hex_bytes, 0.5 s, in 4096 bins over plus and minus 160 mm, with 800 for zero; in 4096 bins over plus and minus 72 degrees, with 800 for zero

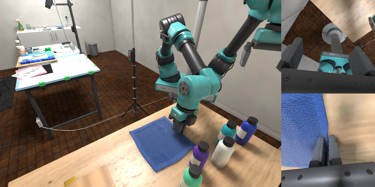R 154 431 392, -12 99 -7, 86 14 50, 8. L 397 171 433, 0 100 0, -92 0 40, 94. Camera 1396, 0 55 83, 100 0 0

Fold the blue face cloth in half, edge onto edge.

7FE7AB78C8127FF801FF1800801800800800800000
